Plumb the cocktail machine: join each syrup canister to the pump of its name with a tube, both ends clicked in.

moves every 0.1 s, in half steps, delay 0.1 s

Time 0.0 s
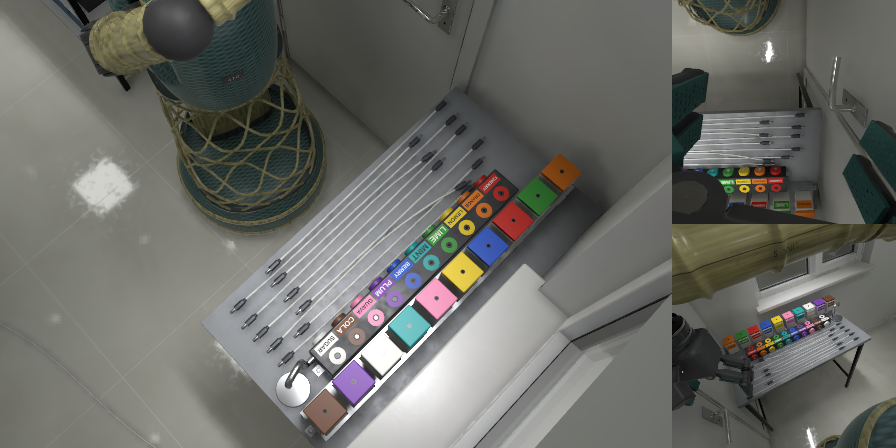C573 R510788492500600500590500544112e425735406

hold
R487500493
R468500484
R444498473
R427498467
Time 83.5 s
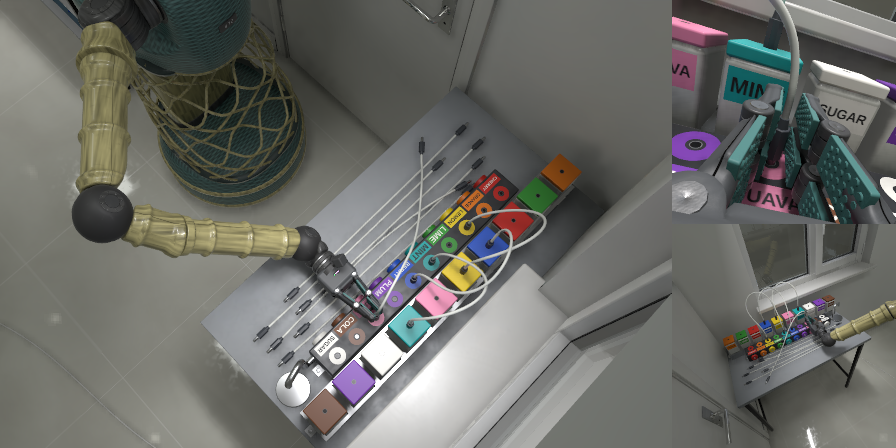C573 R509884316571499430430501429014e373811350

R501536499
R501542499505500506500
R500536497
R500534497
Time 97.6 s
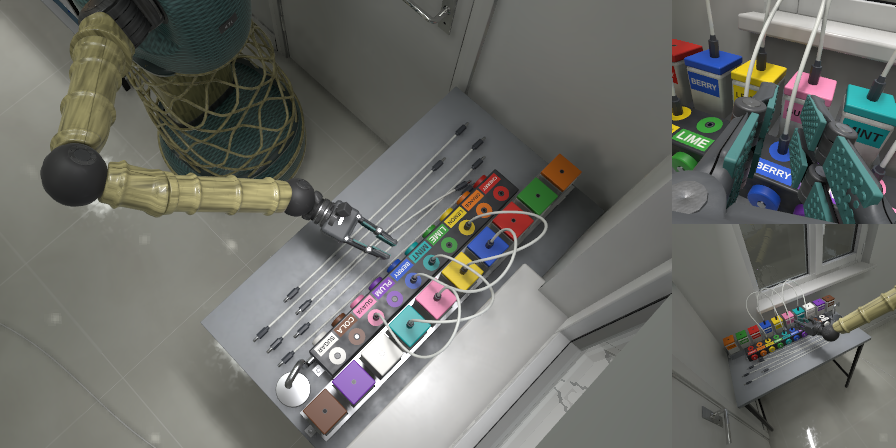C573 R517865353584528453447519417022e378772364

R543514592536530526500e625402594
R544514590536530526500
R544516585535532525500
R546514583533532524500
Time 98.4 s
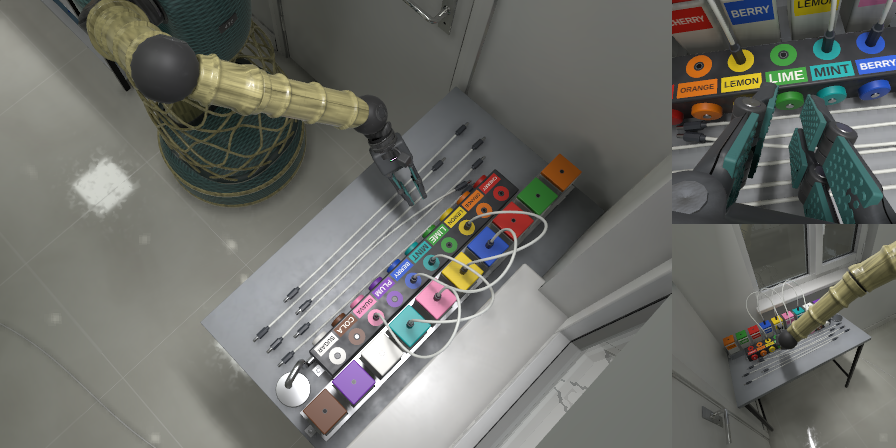C573 R536871390542575449410526465022e423751400

R549522581529540514500
R549522581528542512500
R547522582528544509500
R549524581528544506500
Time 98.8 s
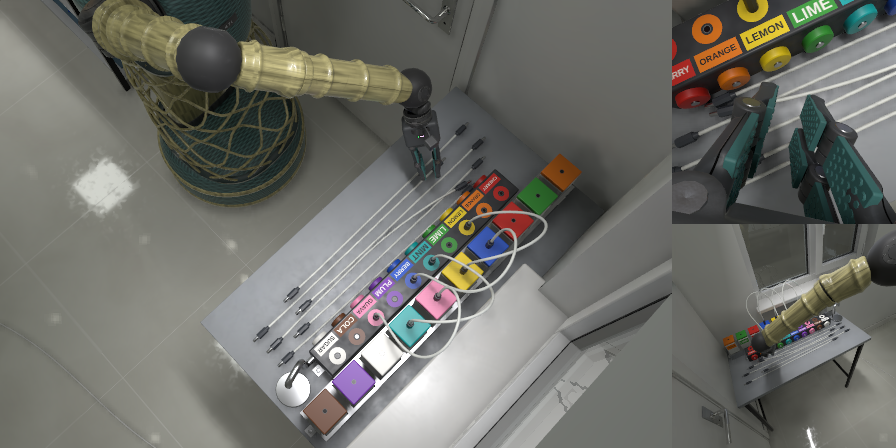C573 R546875407519589458402521500022e439761406

R549528578527544505500
R550530576527544502500
R552532578527544499500
R550538574527544497500
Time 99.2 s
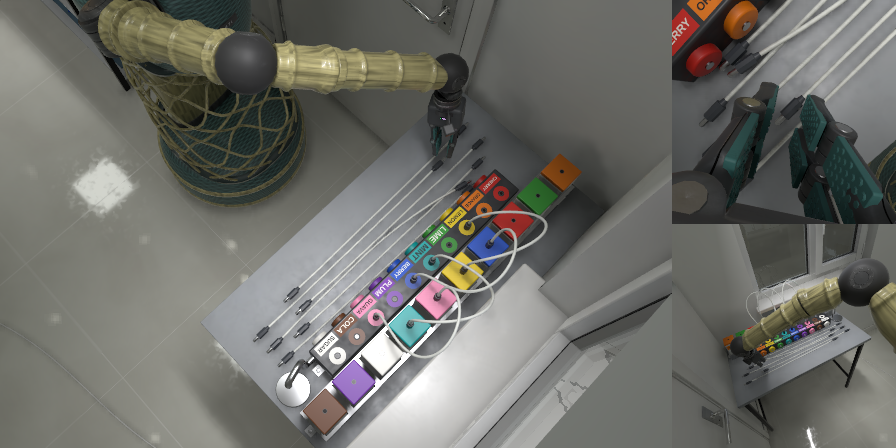C573 R557881424504596473407514535022e452774412

R549546569528544495500
R541550558527538494500
R527548540523532492500
R514538520516522493500
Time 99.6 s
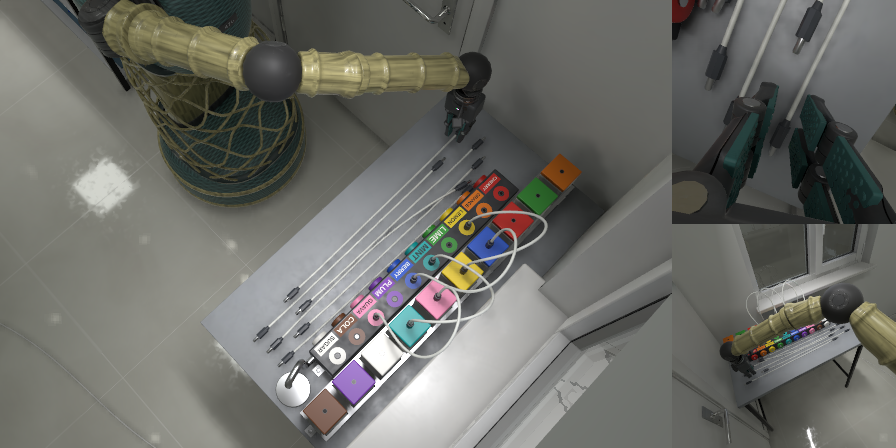C573 R567891439502600492423507563022e459786413

R504518507507510496500
R500504500
hold
hold
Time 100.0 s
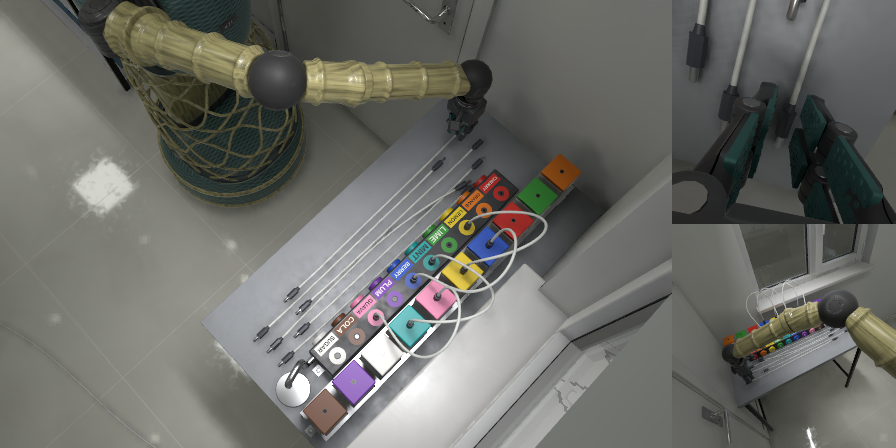C573 R568895440503600496428505569022e460788412

hold
R494522505501500499500
R491542511
R493546507
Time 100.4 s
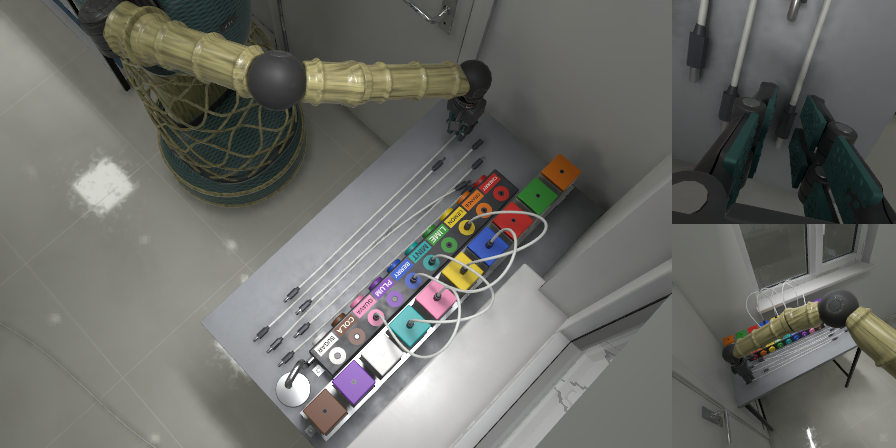C573 R567898441504600497428505569022e460790412

R499534501
R500522500
R500512500
hold
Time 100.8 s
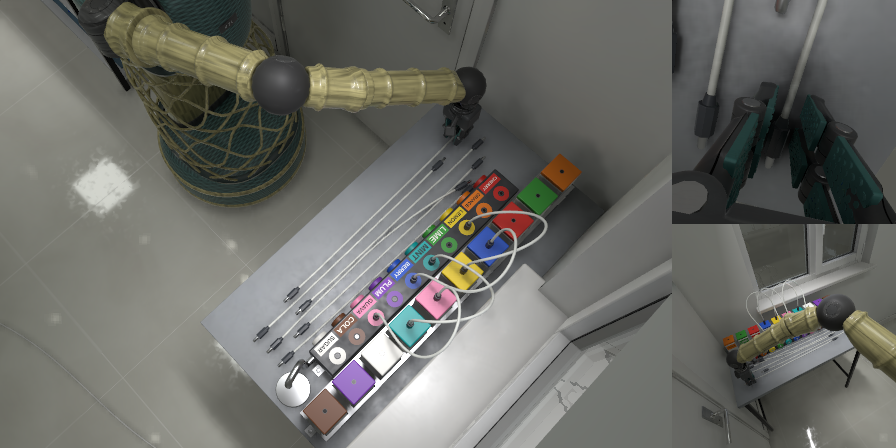C573 R567904441504600497428505569022e461793412

hold
R500500500500500500478
hold
hold
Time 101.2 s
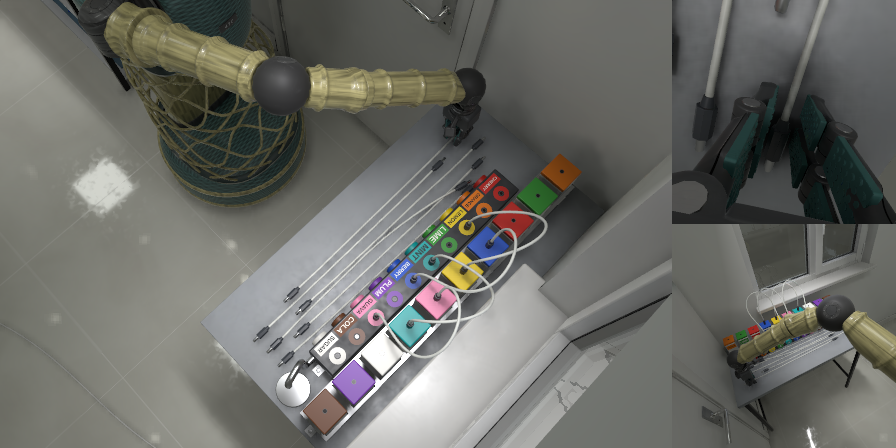C573 R567905441504600497428505569015e461793411

hold
hold
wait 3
R500492500
R500482500499498499500
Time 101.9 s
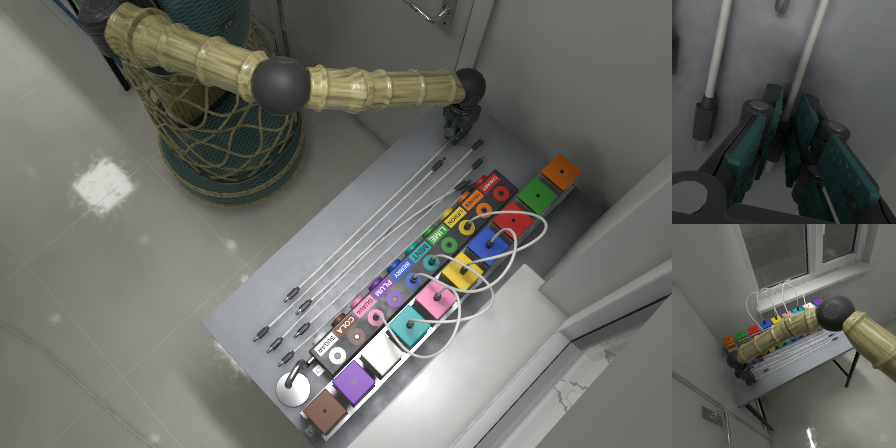C573 R567905441504600497428505569014e461793411

R500474500497484500500
R496472501494468503500
R493472501493456501500
R490472501492448500500
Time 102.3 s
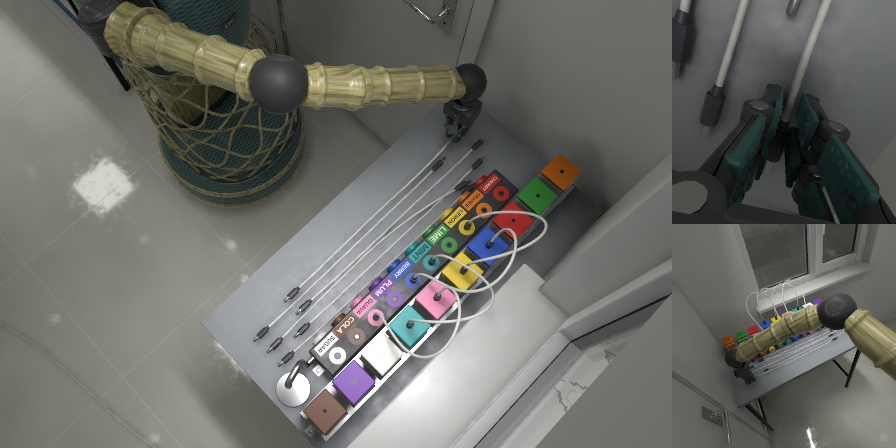C573 R566899441504600495418506556014e460789411

R490472501492446500500
R487472501490446498500
R484474501492446497500
R483474502492448494500
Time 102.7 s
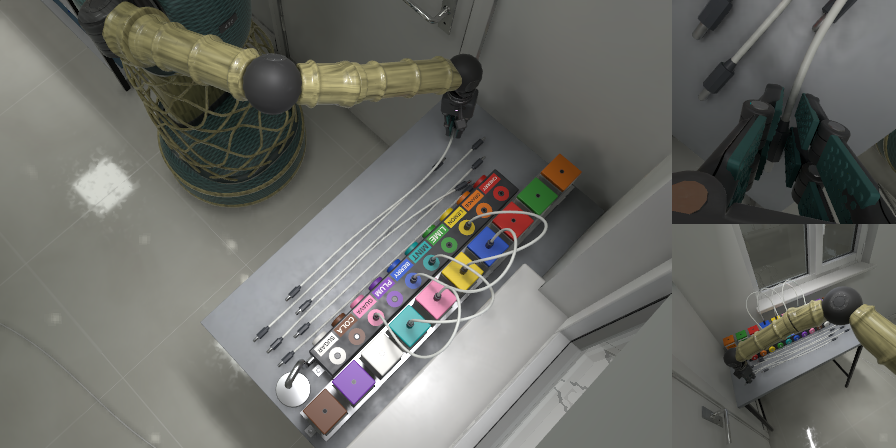C573 R564894441508599490402510519014e456785408

R483476502492448491500
R482476501493448490500
R480478502492448488500
R479478504490448487500
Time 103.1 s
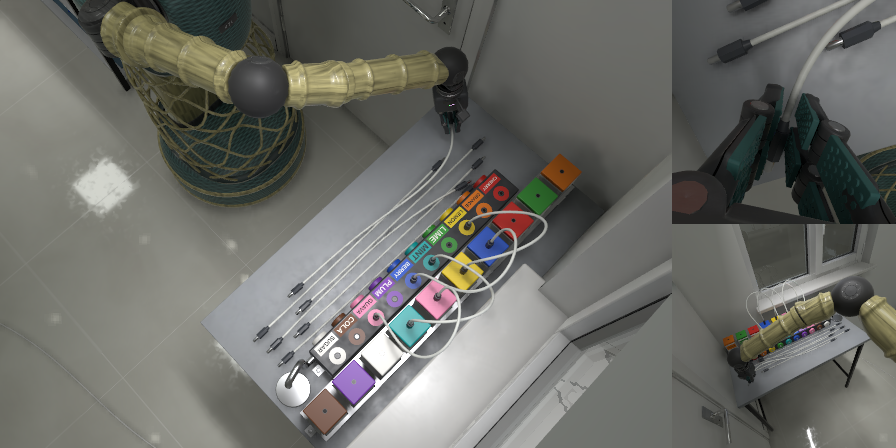C573 R560889442519598489403516480014e449780402

R479480504491450484500
R479480504489452480500
R479480501486454477500
R477480502482458473500
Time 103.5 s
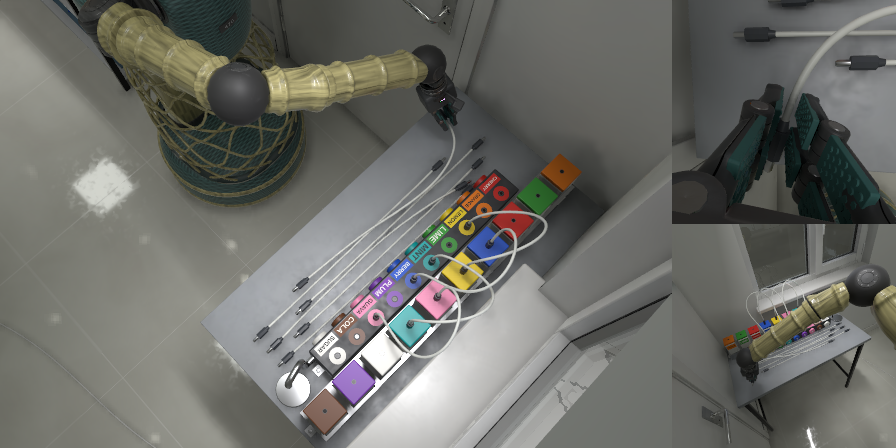C573 R555885442535593491420525445014e440774396

R479480504477464467500
R477482502473474465500e475434529
R476484504467488468500
R477484502463498469500
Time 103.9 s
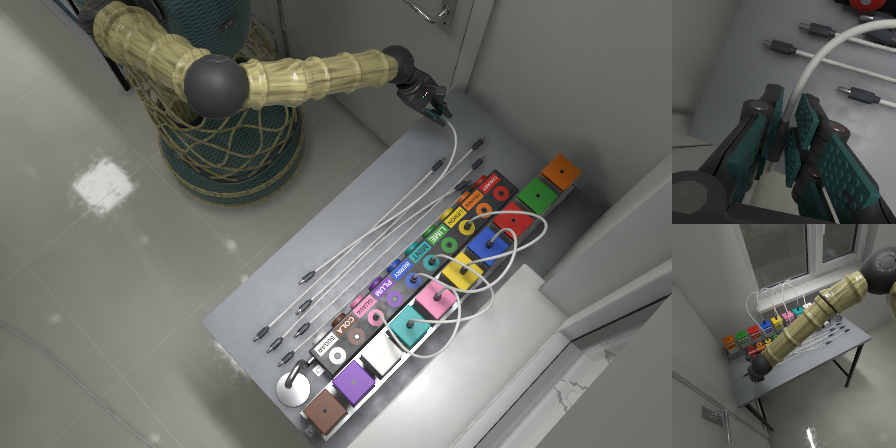C573 R550880442558580486442528423014e434763400

R479484501458508471500
R479482498458516473500
R477482502454522477500
R477482502452526482500e564482599
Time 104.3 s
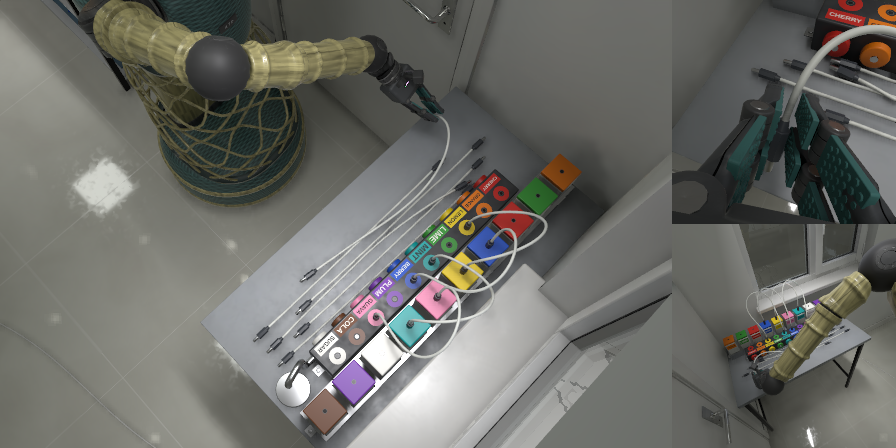C573 R545877442571559461442517420014e440761408

R479484501458526488500e561484602
R486486500465522492500
R508494482472514491500
R535502461478506485500
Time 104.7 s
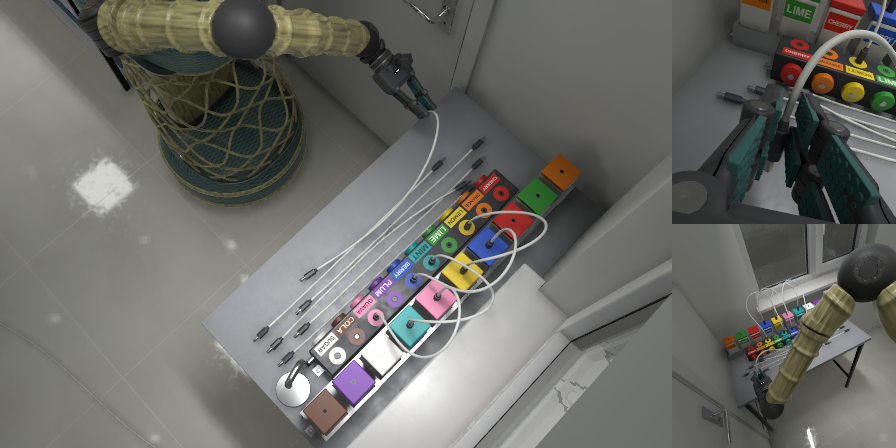C573 R542874442567538436431501428014e450759425

R563506438481502482500
R579506423482502481500e530556485
R586508419482500481500e529568473
R586508416481500482500e524582453
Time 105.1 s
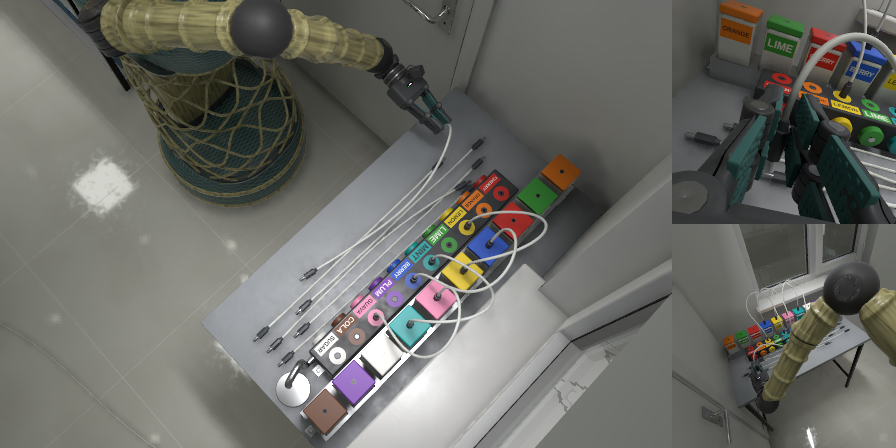C573 R556875429569520431429500429014e457770423

R586508413481500482500e524582461
R586508413482500481500e527574482
R586508416488498487500e526562492
R586508419e519552491
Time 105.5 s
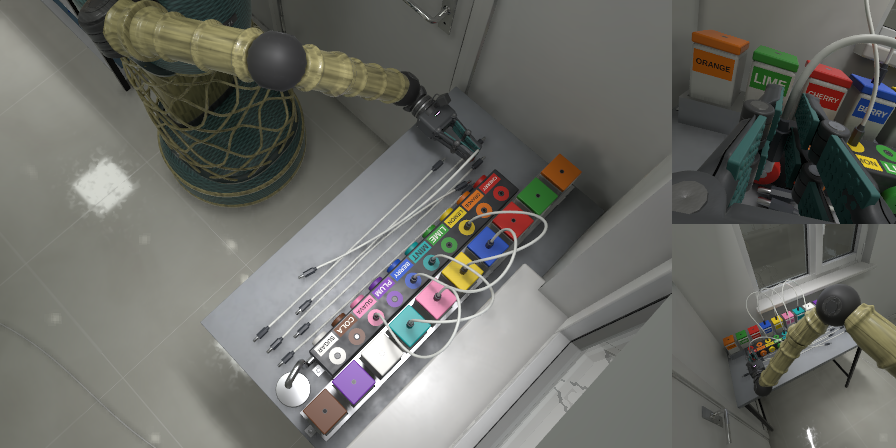C573 R574876411571502429429500429014e462786418

R571508427
R554506444499500501500
R532502467
hold
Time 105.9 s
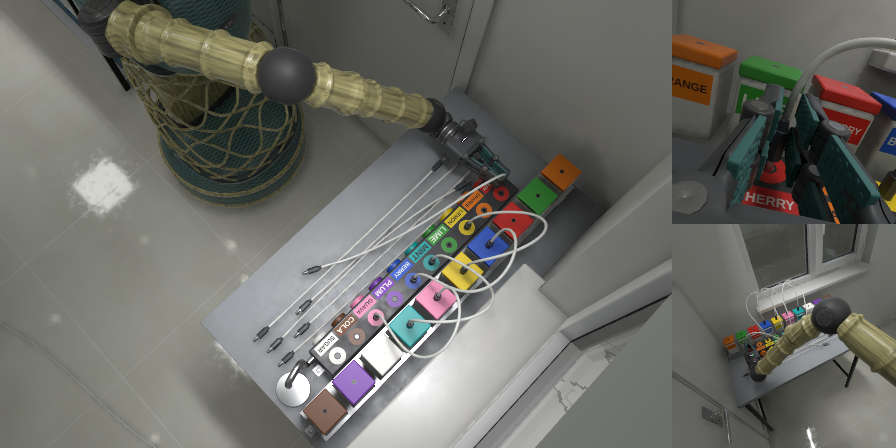C573 R589878397571500430430500429014e464793416

hold
R499498499
hold
hold
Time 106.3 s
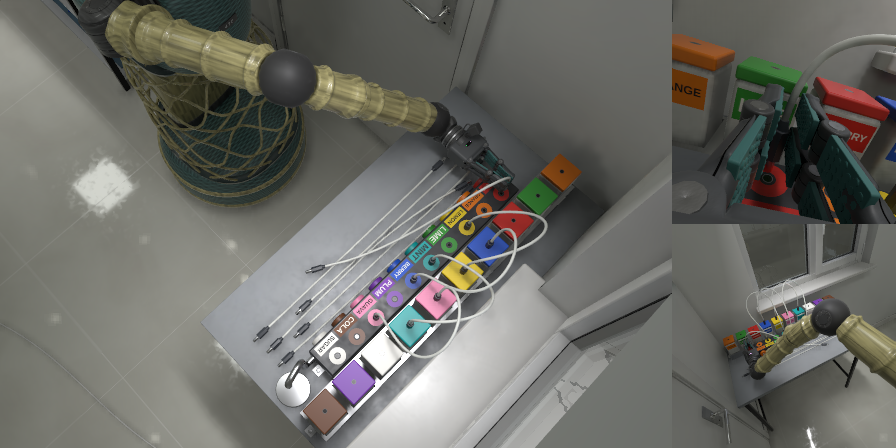C573 R589878396571500430430500429014e464793416

hold
R500506500
R500514497
R500520497
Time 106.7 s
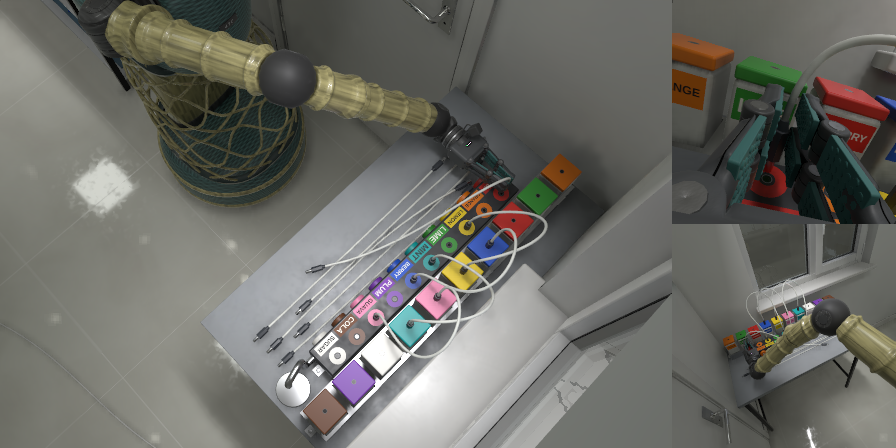C573 R589879396571500430430500429014e464795416

R499518499
R499520501
R500522500501500501500
R501530501503500503500
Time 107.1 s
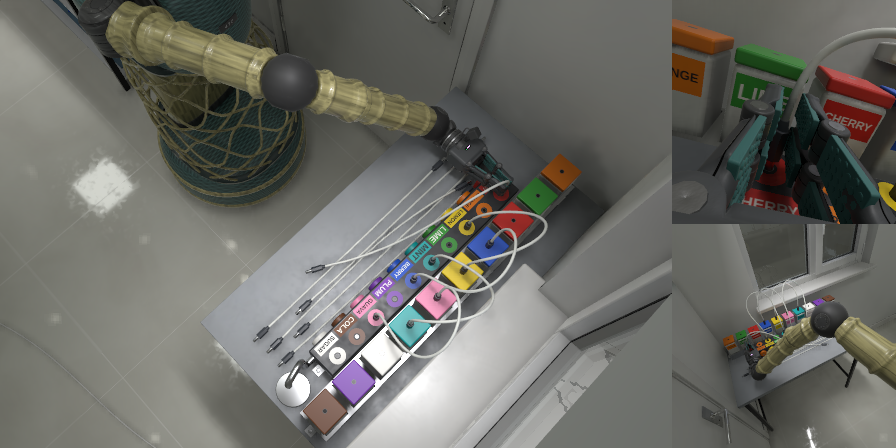C573 R589882396571500429429499429014e465798416

R503530500504500504500
R503536500e506516503
R503540500504498504500
hold
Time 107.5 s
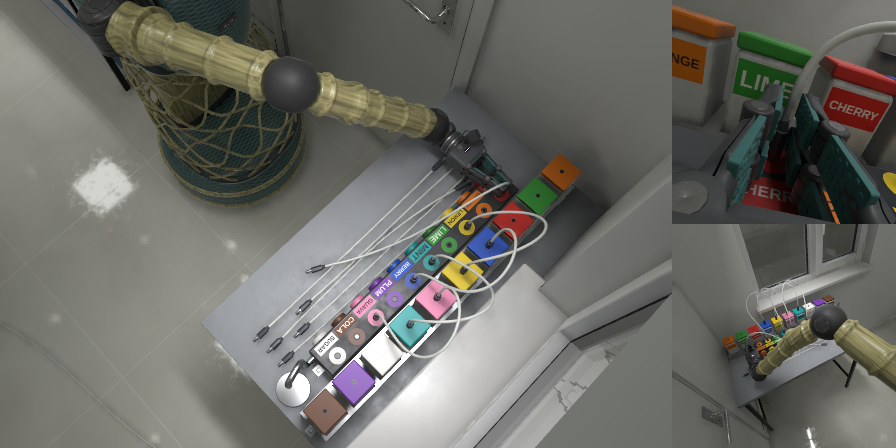C573 R589885396571500429429499429014e466800416

R503534500
R501516501503500506500
R501500501500500503500
R501496501
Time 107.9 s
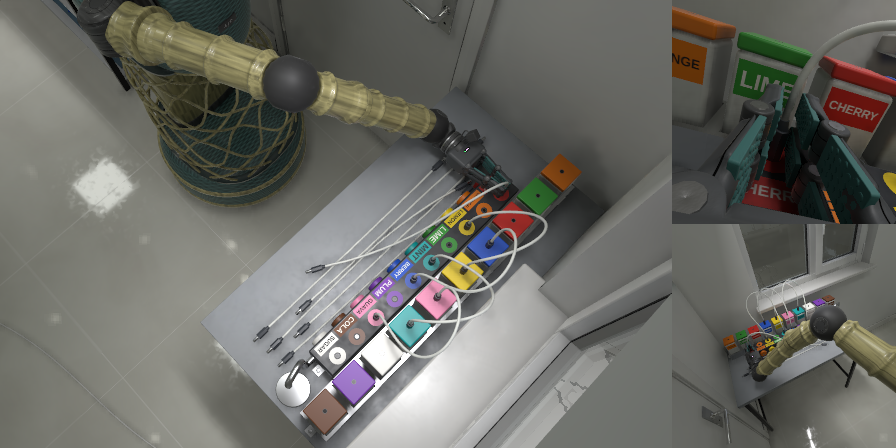C573 R589885396571500429429499429014e466799416

R501496501500498500500
hold
hold
R500496500500500500510
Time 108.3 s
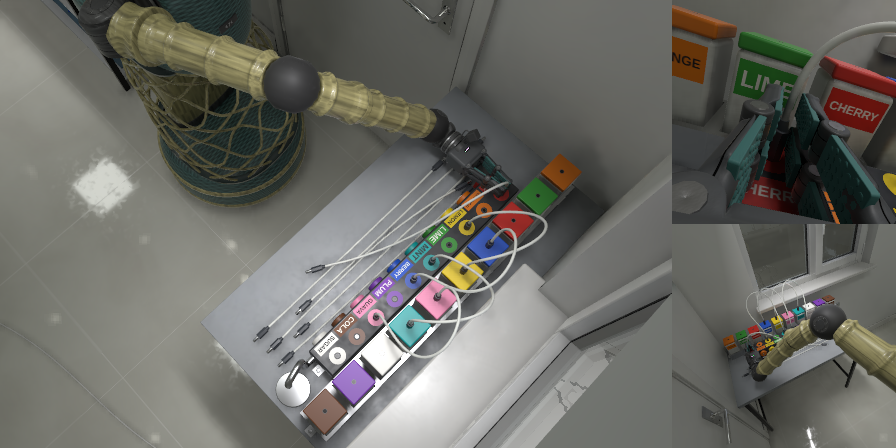C573 R589885396571500430430499429014e466799416

R499496501500500500508
hold
hold
R500500500
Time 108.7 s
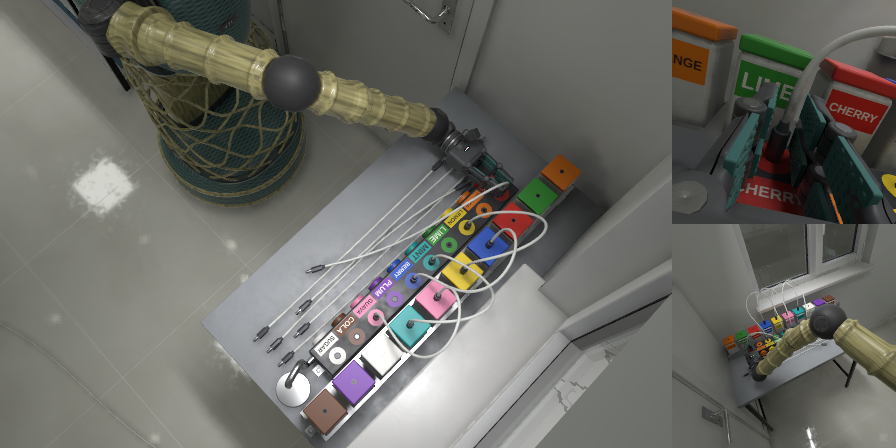C573 R589884396571500430430499429022e466798416

hold
R497500506
R480500522
R458500537501500501500e494472505
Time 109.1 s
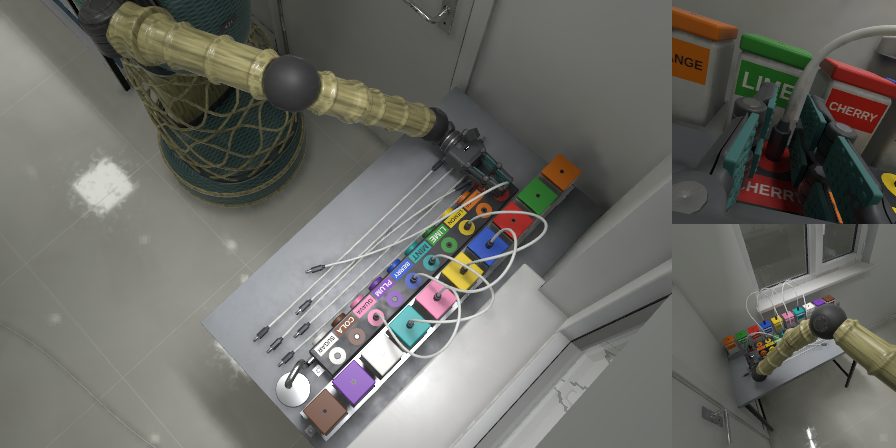C573 R587884398571500430430499429022e465797416

R425498535501500516500e479442498
R399498524503502533500e459414489
R387496500506502544500e443400480
R383494478507502551500
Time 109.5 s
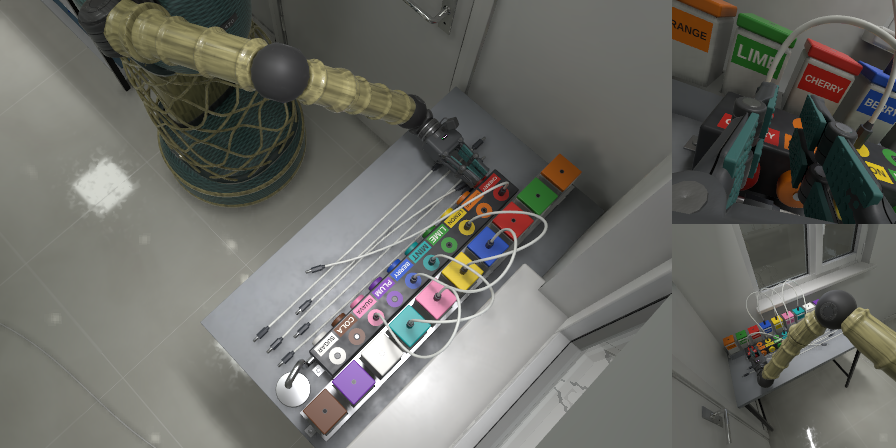C573 R568884402569516429431486429022e458781414

R385494463510502554500
R387494456513500554500e416404472
R387494450515498554500e412408476
R390496447518496554500e411416479
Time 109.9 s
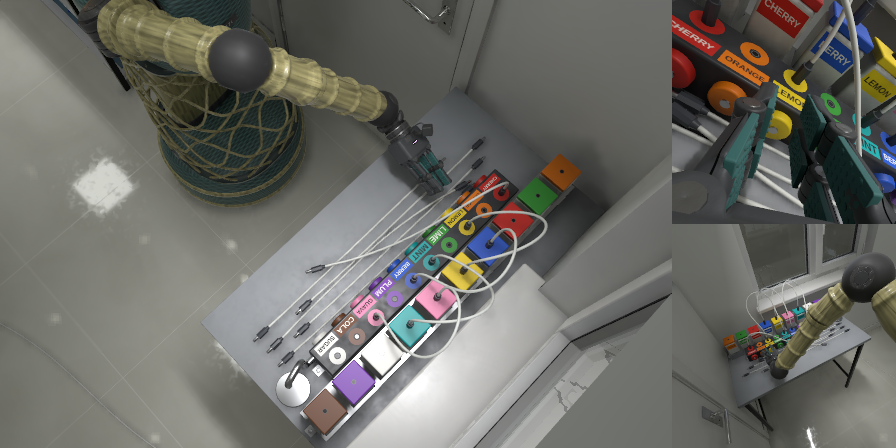C573 R540883392555550433443465426022e440761408

R391498446521492552500e410422483
R393498442523488550500e413428489
R398498445521486546500e421440492
R405498446520484542500
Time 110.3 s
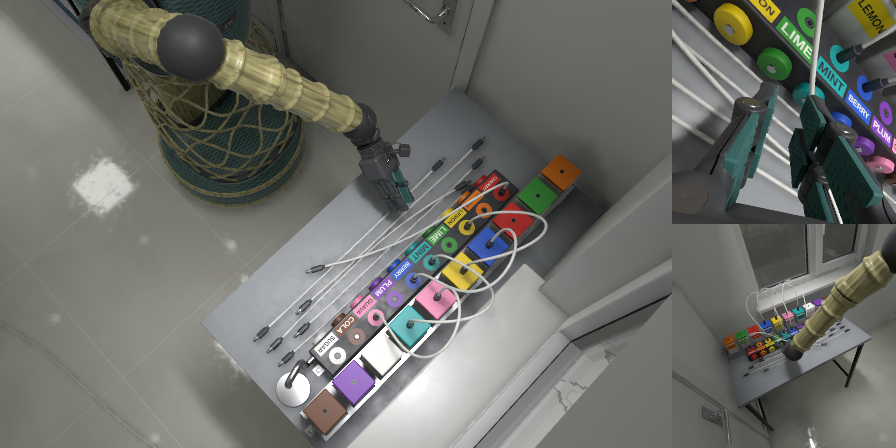C573 R521883381541572445460460418022e422747405

R414502452519480537500e449456510
R423502454519480532500
R428500456518480530500
R426506451516478529500
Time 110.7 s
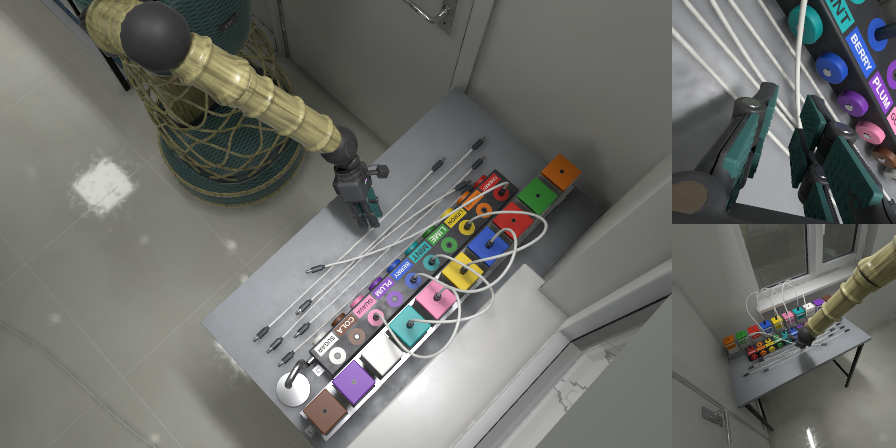C573 R504883371529587460483464408022e410741402

R422510447516474529500
R418516443516470529500
R414526438516464532500
R421538440513462531500
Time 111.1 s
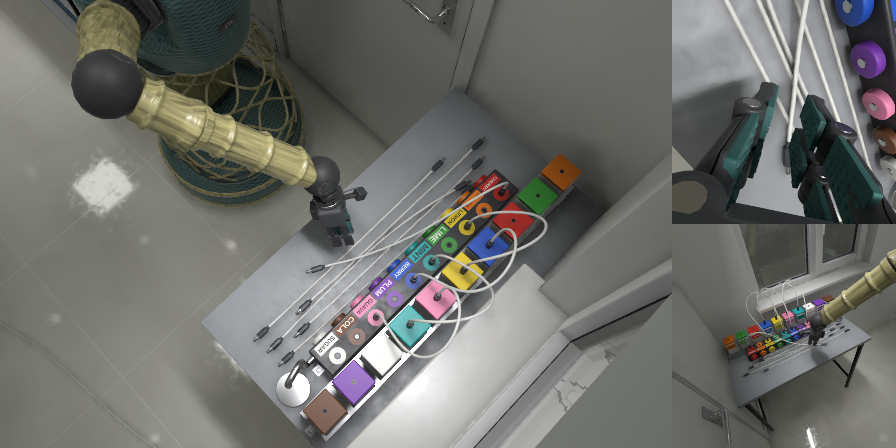C573 R486886359516596476510474404022e388751380

R446548455511468526500
R472544474507476519500
R492524491504488510500
hold
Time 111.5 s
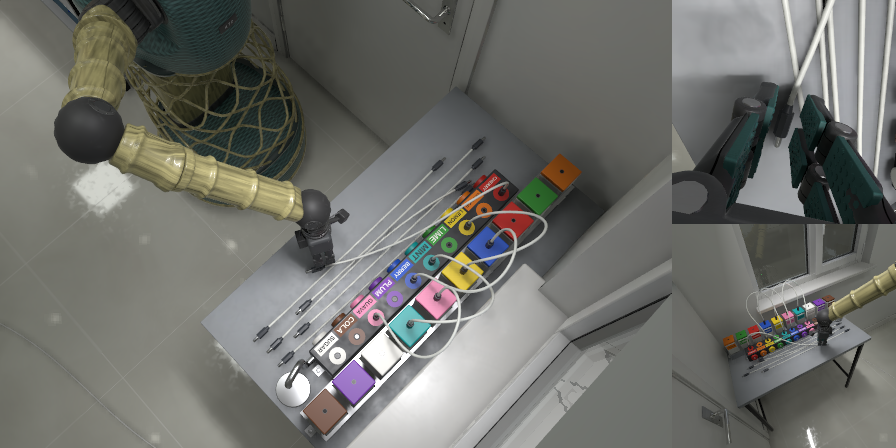C573 R479895352506599484530483406022e382762371

hold
hold
R502520493494500500500
R502538484492498500500
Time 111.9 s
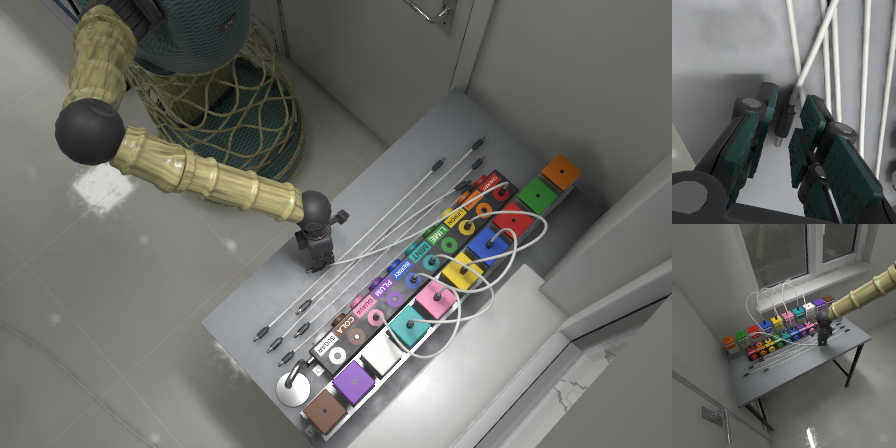C573 R478896352506598482530482407022e384762371

R502542484
R503534489497500500500
R502522496
R501512501499500499500
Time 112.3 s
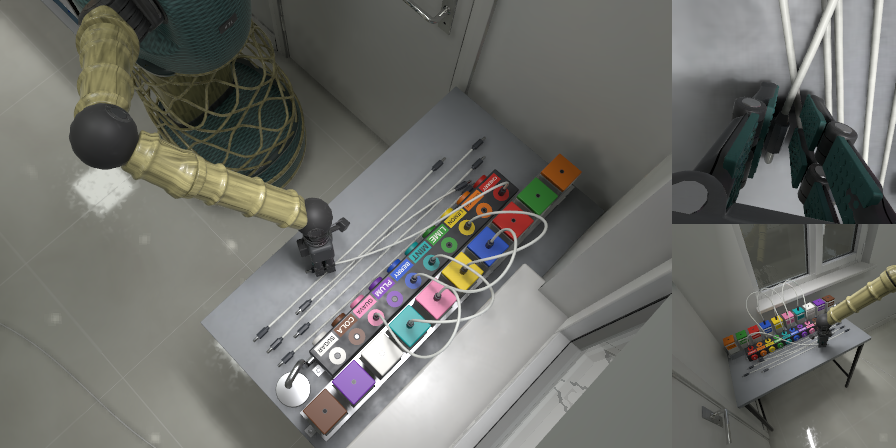C573 R479904349506598480531479407022e388765370

hold
hold
hold
R500500500500500500478
